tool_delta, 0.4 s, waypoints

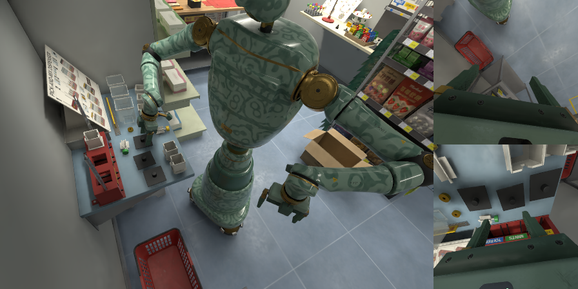R -253 773 655, -25 96 -13, 47 1 -88, 70. L 270 655 274, 0 100 0, 92 1 -39, 110. Base. Camera 1680, 8 77 63, 99 -10 0

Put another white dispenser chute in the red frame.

R606556504499533500500 L500500500
